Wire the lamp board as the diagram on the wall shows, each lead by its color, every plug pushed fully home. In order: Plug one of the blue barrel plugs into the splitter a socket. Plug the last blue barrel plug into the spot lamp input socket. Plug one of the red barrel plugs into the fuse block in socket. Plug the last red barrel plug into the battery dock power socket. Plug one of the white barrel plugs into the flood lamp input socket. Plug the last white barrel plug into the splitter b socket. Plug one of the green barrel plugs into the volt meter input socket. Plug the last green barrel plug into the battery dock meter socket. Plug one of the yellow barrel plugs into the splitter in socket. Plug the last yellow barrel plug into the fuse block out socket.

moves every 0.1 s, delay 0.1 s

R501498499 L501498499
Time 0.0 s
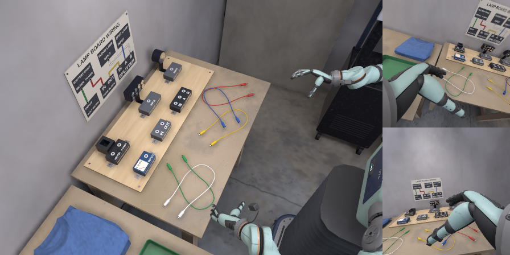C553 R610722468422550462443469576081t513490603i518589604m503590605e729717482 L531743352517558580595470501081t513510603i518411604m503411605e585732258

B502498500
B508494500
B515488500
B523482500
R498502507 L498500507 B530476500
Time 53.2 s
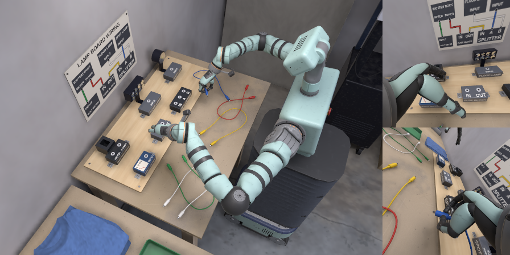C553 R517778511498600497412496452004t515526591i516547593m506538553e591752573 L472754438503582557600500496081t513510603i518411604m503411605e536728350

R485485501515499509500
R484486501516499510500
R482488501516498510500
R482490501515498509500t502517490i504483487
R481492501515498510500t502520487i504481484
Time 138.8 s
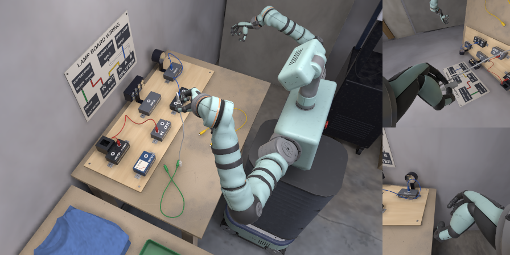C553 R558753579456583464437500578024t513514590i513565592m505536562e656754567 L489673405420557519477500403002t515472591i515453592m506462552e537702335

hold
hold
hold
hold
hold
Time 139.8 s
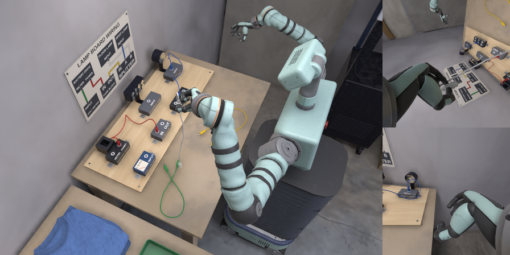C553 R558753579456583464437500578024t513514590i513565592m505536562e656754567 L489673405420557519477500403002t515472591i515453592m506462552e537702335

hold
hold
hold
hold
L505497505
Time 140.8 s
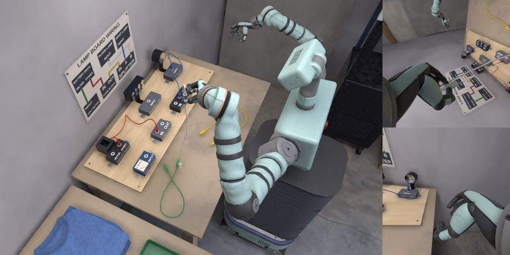C553 R558753579456583464437500578024t513514590i513565592m505536562e656754567 L495673415422558523472500404002t515472591i515453592m506462552e535700337

L524517534500513500500t503478486i506523478m500499499
L521527530500513500500t503479487i506522479
L517535523501513500500t503476484i506524476
L513541517501513500500t504474481i507525473m500501501
L510545512500514499500t504471479i508526470
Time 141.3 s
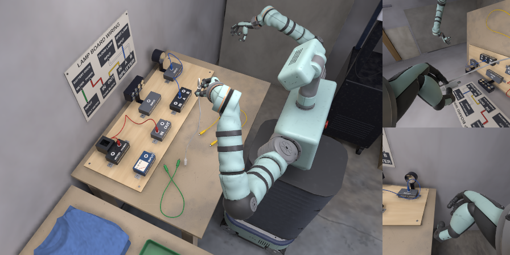C553 R558753580456583464437500578024t513514590i513565592m505536562e656754567 L506687432428557541450500413003t515473591i516454592m506461551e534701337

L507546508500513499500
L504541505500511500500
L503535502500510500500
L503529501500507499500
L502524500500504500500
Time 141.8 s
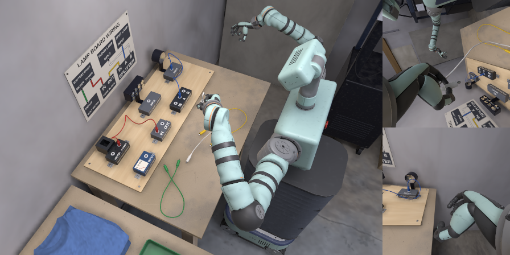C553 R558753580456583464437500578024t513514590i513565592m505536562e656754567 L509709436439557555434500425002t515472591i515453592m506462552e540707331

L501519499t504475482i507525473
L501514499500501500500t503478486i506523477m500499498
L501507499t503482490i506520482
Lt502486493i504517486
L501499499t502487493m500500501
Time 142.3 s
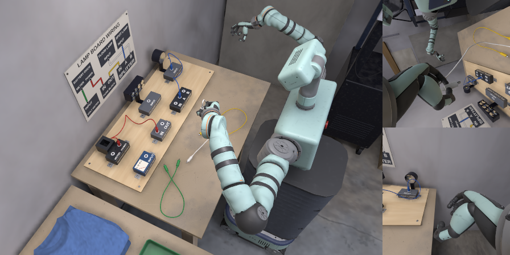C553 R558753579456583464437500578024t513514590i513565592m505536562e656754567 L510718436440557557431500427002t515473591i515454592m506462551e542708330

hold
hold
hold
L493498508
L483498519500498500500
L474502529500496499500t502484492i504517486
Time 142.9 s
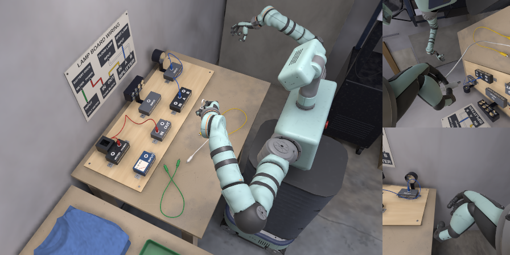C553 R558753579456583464437500578024t513514590i513565592m505536562e656754567 L508718438440557557431500427003t515474591i516454592m506462552e540707331

L470507536500494500500t503481490i505519483m500501501e464493530
L468511538500492500500t503478487i506521480
L469513537501492501500t503475484i506523477
L470517536501492501500t504473482i507524474
L470519535501492500500t505470479i508526471
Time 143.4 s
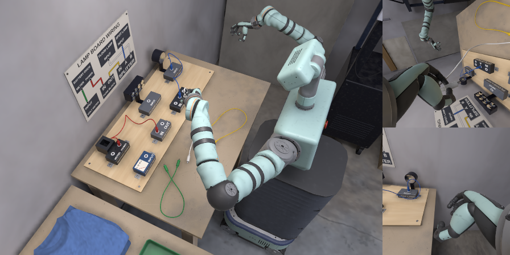C553 R558753580456583464437500578024t513514590i513565592m505536562e656754567 L492723457435558550440501420002t515473591i516454592m506462553e522705347

L470521535501492500500
L470523535501492501500i508526471
L471524534501492501500e480503541
L472525533501492500500
L472526533501492500500
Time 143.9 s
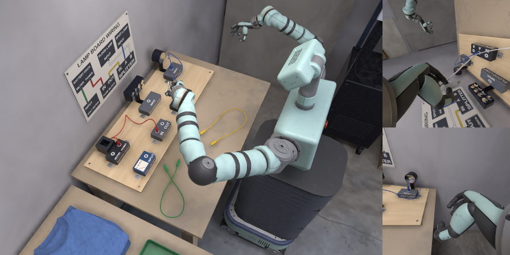C553 R558753580456583464437500578024t513514590i513565592m505536562e656754567 L475736476429558540452501413002t515472591i515453592m506463553e509706368

L472528532500491501500
L473529531501492501500
L474531531501492500500
L474533529501492500500
L475535528501492501500
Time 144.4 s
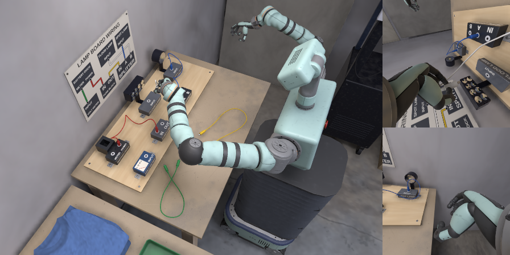C553 R558753580456583464437500578024t513514590i513565592m505536562e656754567 L461750492425558531464502407002t515472591i515453592m506463553e501716390

L477537526501492501500
L480538523501493500500
L485536518501495500500
L489533512500497501500
L494525506
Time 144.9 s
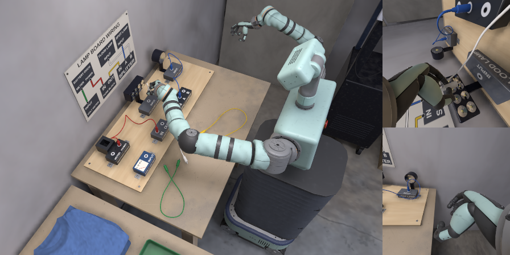C553 R558753580456583464437500578024t513514590i513565592m505536562e657754567 L448771507422559521476503403002t515472591i515453592m506463553e500732409

L498517502
L500509499t505473480i508526472
L501503498t504476484i507524476m500499499
Lt503480488i506522480m500499498
Lt502484491i505519484
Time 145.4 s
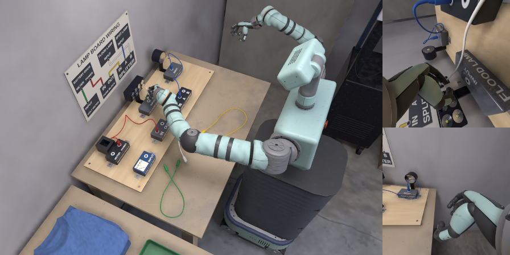C553 R558753580456583464437500578024t513514590i513565592m505536562e657754567 L446781510421558519478502402002t515472591i515453592m506462553e502738413

Lt502487493i504516487
Lm500500501
hold
hold
L501498498
L501498497
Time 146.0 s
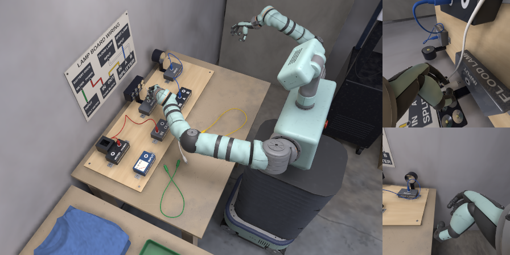C553 R558753580456582464437500578024t513514590i513565592m505536562e657754567 L446782510421558519478502402003t515473591i516454591m506462552e502738413

hold
hold
hold
L500503497
L500507496501500500500
L500507496
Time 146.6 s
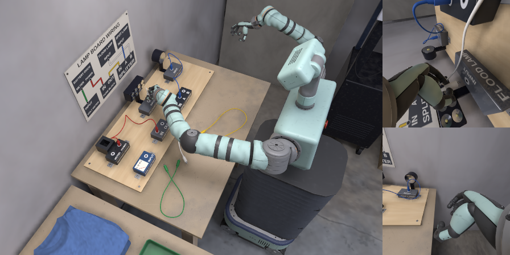C553 R558753580456582464437500578024t513514590i513565592m505536562e657754567 L445782510421558519478502402003t515473591i516454591m506462552e502739413

L501506498
L501504499
L501502499
L501501498
Lt502484493i504517487
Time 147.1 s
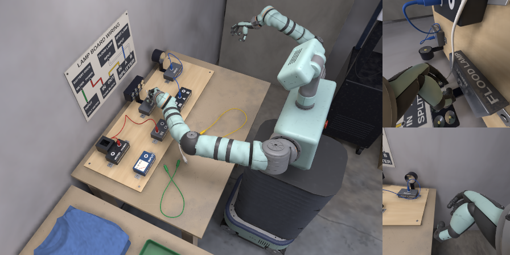C553 R558753580456582464437500578024t513514590i513565592m505536562e657754567 L445786509421558520478503403003t515473591i516454591m506462552e502742413

L501500498t503481490i505519483
Lt503478488i505521481
Lt504474483i507524476
L501501497t505472480i508525473
L501503497t505471479i508526472
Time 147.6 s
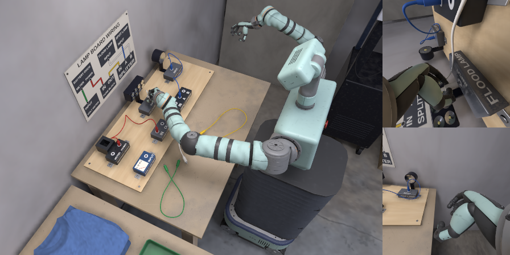C553 R558753580456582464437500578024t513514590i513565592m505536562e656754567 L445786509421558520478503403003t515473591i516454592m506462552e502742413

L500505497
L499506497i508526471
L499509496
L499512496
L498513496
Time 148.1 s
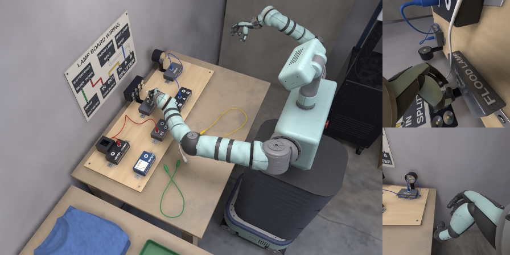C553 R558753580456582464437500578024t513514590i513565592m505536562e656754567 L445787509421557520478504403002t514472590i515452592m506462552e502743413

L498513496t506473478i508528474
hold
L499510497
L499509497
hold
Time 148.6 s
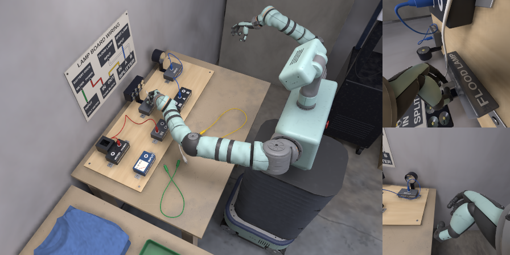C553 R558753580456582464437500578024t513514590i513565592m505536562e656754567 L445789508421558520478504403001t512469589i515450592m506462552e502744413

hold
L501503500
L502497502
L503495502
L503494502
L503494501500500501500
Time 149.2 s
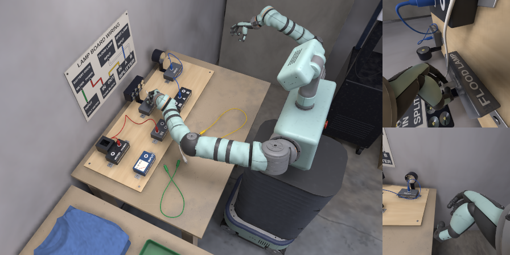C553 R557753579456583464437500578024t513514590i513565592m505536562e656754567 L445788509421558520478503402001t513470590i515451592m506462552e502744413

hold
hold
hold
L501501498t504479484i506524481
L500505496t501492495i502510495
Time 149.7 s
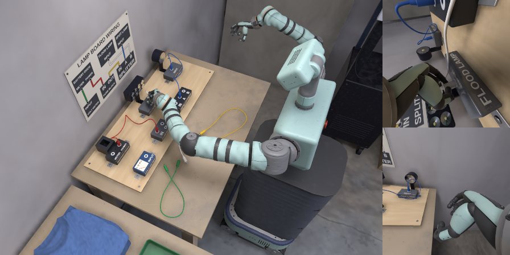C553 R558753580456583464437500578024t513514590i513565592m505536562e657754566 L445788509420557519478503402001t514470590i515451592m506462552e502744413

L500502496t500501500i500500501
L499499496t501501500i500499500
L498498497t501502500i500498499
Lt501502500i500498499
Lt500506500i499495499m500501502
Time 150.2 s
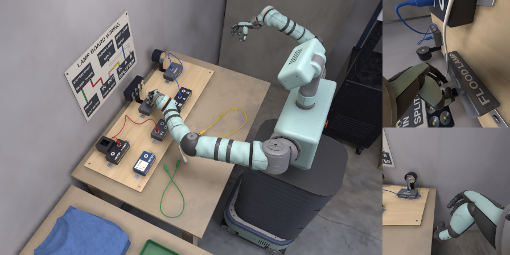C553 R558754580456582464437500578024t513514590i513565592m505536562e657754567 L445788509421558520478503403004t514472590i515449593m506462552e502744412

Lt500510501i499490499m500502506
Lt500510502i499488499m500502506
L504496498t500503501i499497500m500501506
L510488495t499505500i499497500m500500505
L517479491501499499500i500498500m500500504
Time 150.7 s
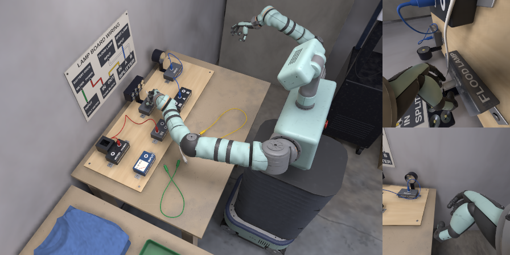C553 R558753580456582464437500578024t513514590i513565592m505536562e657754567 L445788508420557520478503402019t514482591i514437591m506464558e502744412

L521472484503496496500e494490476
L522471480506493492500t500502500e495490474
L517475481508490490500
L512480482509489488500
L509483481509489488500
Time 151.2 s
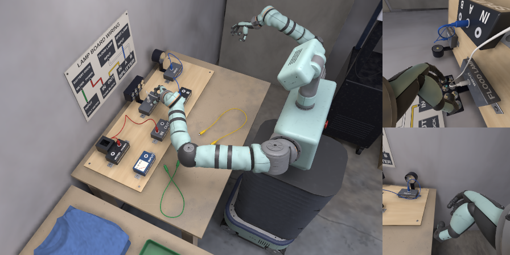C553 R558753580456582464437500578024t513514590i513565592m505536562e657754567 L455774500426565516491514401023t513486591i514435591m506464562e499740399

L508484480508489488500
L507485479508489488500
L506485479509489488500
L506486478509489489500
L505487477508489489500
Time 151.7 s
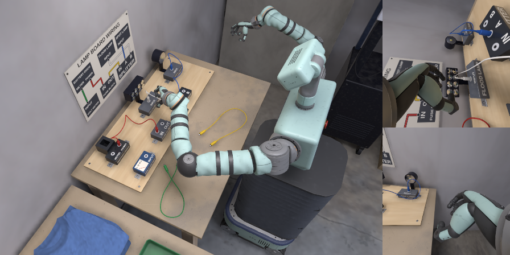C553 R558753580456582464437500578024t513514590i513565592m505536562e656754567 L459767490438577514514528405023t513486591i514435591m506464562e499739389

L503488476508489488500
L503489476509489488500
L503489476509489488500
L502490476508489488500
L502490475508489489500
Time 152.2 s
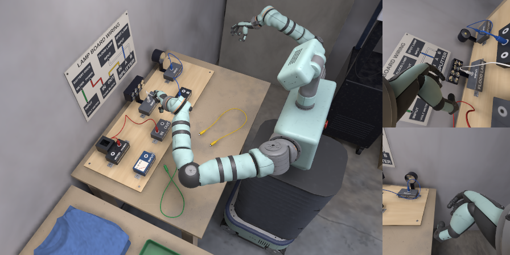C553 R558753580456582464437500578024t513514590i513565592m505536562e656754567 L461761477455588516543537418023t513486591i514435591m506464562e500738378

L501490475509489489500
L501491475509489488500
L501492475508489488500
L501493474508488488500
L500493474509488489500
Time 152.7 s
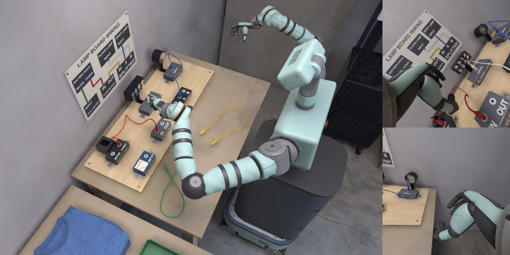C553 R558753580456582464437500578024t513514590i513565592m505536562e656754567 L462757464471593523567537436023t513486591i514435591m506464562e504735366

L500493474509489489500
L500493474508490488500
L500494474508489488500
L500495475508489488500
L500495474509489489500
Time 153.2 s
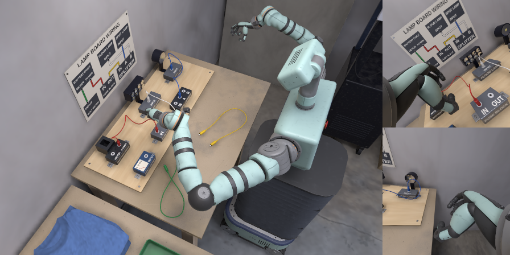C553 R558753580456582464437500578024t513514590i513565592m505536562e656754567 L462755450486593534586529458023t513486591i514435591m506464562e509731355

L501495474509489489500
L501496474508489488500
L501496474508489488500
L501497474509489488500
L501498474508489489500
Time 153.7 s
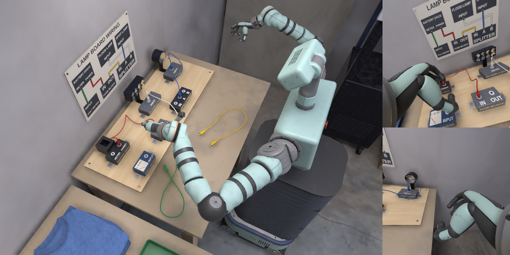C553 R558753579456582464437500578024t513514590i513565592m505536562e656754567 L463753437497588547597513481023t513486591i514435591m506464562e517726344

L502498473507491491500
L503499474505493493500
L504500477503496495500
L504500482501498497500
L502499490
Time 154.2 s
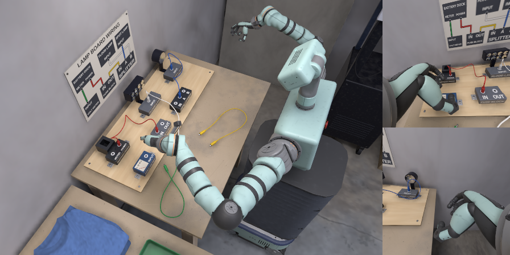C553 R558753579456582464437500578024t513514590i513565592m505536562e656754567 L464753425502583556600501495023t513486591i514435591m506464562e527719336

L501499497500500500500
hold
hold
hold
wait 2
L501499500
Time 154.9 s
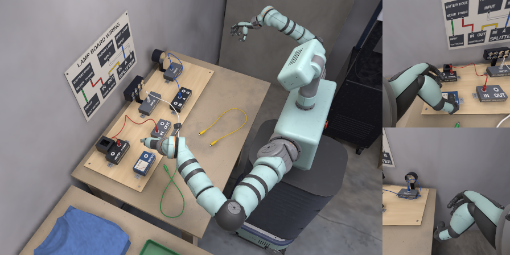C553 R558753579456583464437500578024t513514590i513565592m505536562e656754567 L464753422503583556600500495023t513486591i514435591m506464562e529718335

hold
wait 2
R500499499
R495503499497498501500
R486509498492496503500e485515501
R475516494488494505500e474527500
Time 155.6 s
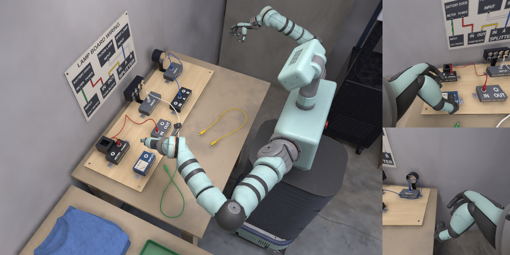C553 R557754579456582462436501577024t513514590i513565592m505536562e655755567 L464753423503583556600500495023t513486591i514435591m506464562e529718335

R462522486486490507500e462533498
R447524474484485508500e449534496
R432523457482481508500
R419519434483476508500
R412511409486472509500e410517478
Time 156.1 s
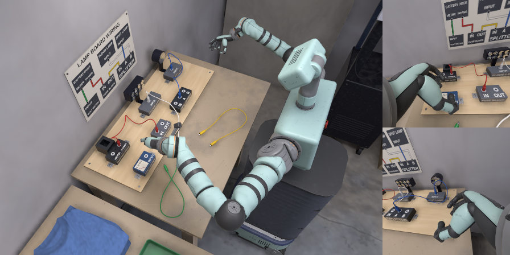C553 R527767563463559428416513553024t513514590i513565592m505536562e632770565 L464753423503583556600500495023t513486591i514435591m506464562e529718335

R414502387490469508500e406504469
R423493368495467507500e405490459
R439488357501467507500e411477451
R459487356506469507500e422468445
R479489366510472507500e436464442
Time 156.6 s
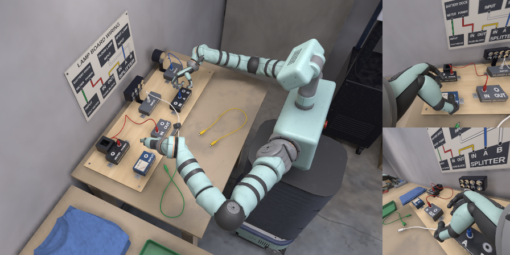C553 R488766496508548413400505494024t513514590i513565592m505536562e582769547 L464753422503583556600500495023t513486591i514435591m506464562e529718335

R493493383513476507500e450463443
R502497404513480508500e463465448
R507500427512484507500e475471456
R508501450510489506500e485479466
R506500471506494504500e492487479
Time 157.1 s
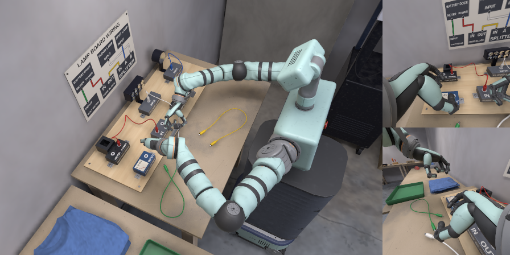C553 R486766443533569435410501456024t513514590i513565592m505536562e557751519 L464753422503583556600500495023t513486591i514435591m506464562e529718335

R504499489503498502500
hold
R501498501
hold
R502497500
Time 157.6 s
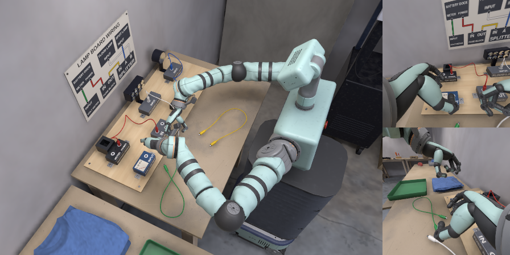C553 R486766439533572439412500453024t513514590i513565592m505536562e555747514 L464753422503583556600500495023t513486591i514435591m506464562e529718335

R503490499
R503482499
R502493501
R501513503
R501529503
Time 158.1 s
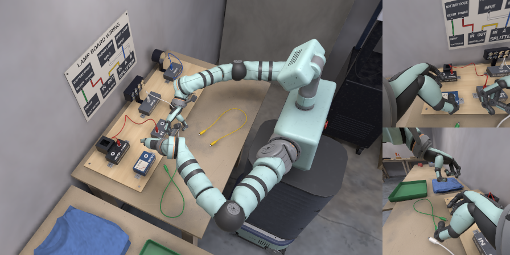C553 R487764438533572439412500453024t513514590i513565592m505536562e555745514 L464753422503583556600500495023t513486591i514435591m506464562e529718335

R501538502
R503541499
R504542496
R505537494
R506530493
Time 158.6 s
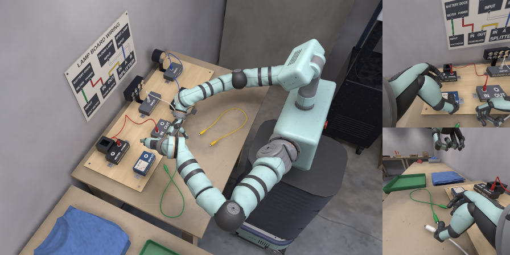C553 R487786438533572439412500453024t513514590i513565592m505536562e557757512 L464753422503583556600500495023t513486591i514435591m506464562e529718335

R506522493
R505515495
R504508497
R503502499499500500500
hold
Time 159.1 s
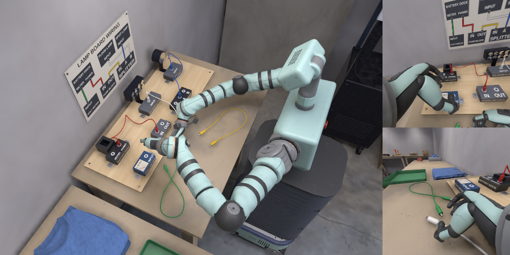C553 R489796435533572439412500453024t513514590i513565592m505536562e559764509 L464753422503583556600500495023t513486591i514435591m506464562e529718335

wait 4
R502497502
hold
hold
hold
R506503492500502500500t501504500i501495500
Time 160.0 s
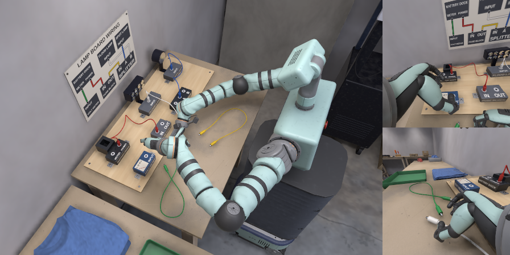C553 R489795435533571438412500453024t513514590i513565592m505536562e559764509 L464753422503583556600500495023t513486591i514435591m506464562e529718335

R511509486500504500500t501505500
R511513487500504500500i501495500
R508515490500504501500i500495500
R505513495i500495500e502504497
R502508499t500502500i500495500e500501497
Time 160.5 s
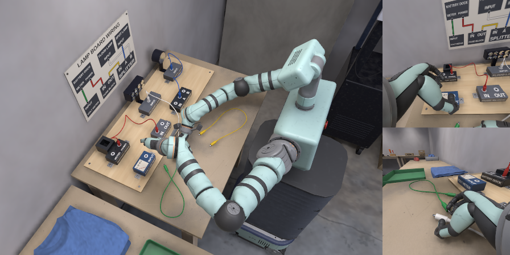C553 R492801429529572437409500458016t514519590i514559592m505536562e561769509 L464753422503583556600500495023t513486591i514435591m506464562e529718335

R501504500t500503500i500496500
Rt500504500i500495500
Rt501504500i501495500
Rt501504500i501495500
R502498501t500504500i500495500
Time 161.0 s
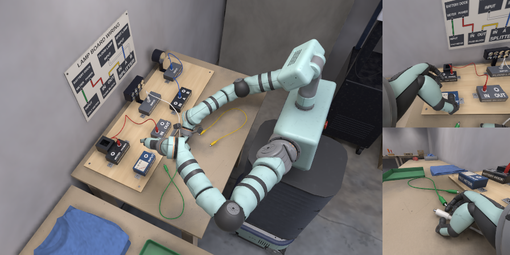C553 R492804429529572436409499459009t514522591i515552592m505536562e561769509 L464753422503583556600500495023t513486591i514435591m506464562e529718335

Rt500504500i500495500
Rt500504497i501495497
Rt502516490i504485488m500500498
Rt504526481i506477479m500500497
Rt504528479i506476477
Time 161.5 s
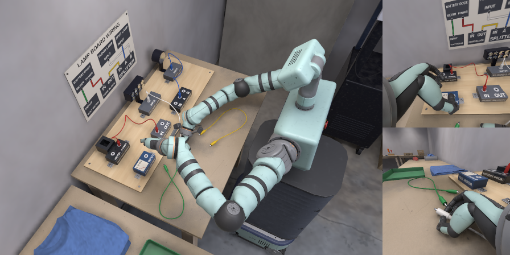C553 R492804429529572436409499459004t515526590i516547591m505536562e561769509 L464753422503583556600500495023t513486591i514435591m506464562e529718335

Rt505528480i507475477m500500497
hold
R502496501t504527481i507474476m500500497
R502486502501500500500
R502474504502499502500
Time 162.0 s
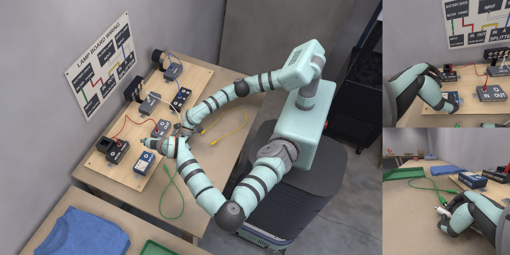C553 R492804429529572436409499459000t516529589i516547591m505537557e561769509 L464753422503583556600500495023t513486591i514435591m506464562e529718335

R502466510505496507500i507474474m500500498
R501463515508494512500
R501465519510493514500
R502470522510493514500m500501498
R502474525510493514500
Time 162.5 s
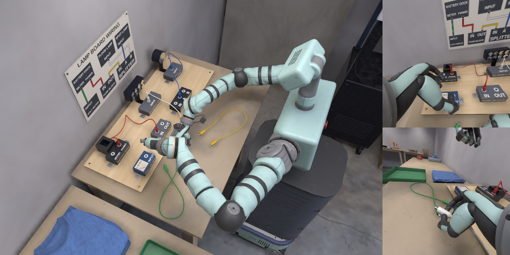C553 R492788436521582447413491451000t515529589i516547591m505537554e559759518 L464753422503583556600500495023t513486591i514435591m506464562e529718335

R501476526510492514500
R501479527510492514500
R501481529511493514500
R502482530511493514500
R502484531510493514500
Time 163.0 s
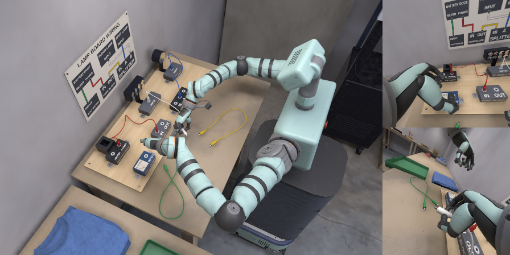C553 R491776451503594467425480437001t515529589i516547591m505538553e561751529 L464753422503583556600500495023t513486591i514435591m506464562e529718335

R501486532510493514500
R501488532511493514500
R501489532511493513500
R501490533510493513500
R502492534510493514500
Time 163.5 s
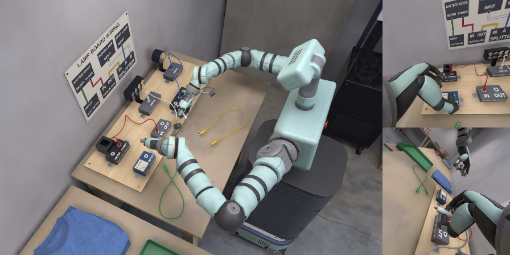C553 R490770469480597485440476424001t515529589i516547591m505538553e566747540 L464753422503583556600500495023t513486591i514435591m506464562e529718335

R502493534510493514500
R501494534511493514500
R501495534511493514500
R501498534510493514500
R501499534510493514500
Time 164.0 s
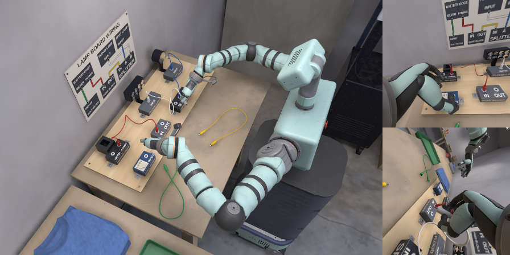C553 R490767486458591499456478413001t515529589i516547591m505538553e575749550 L464753422503583556600500495023t513486591i514435591m506464562e529718335

R501500534511493514500
R502502534511493514500
R502505534510493515500
R501507534510493515500
R501511533511493514500
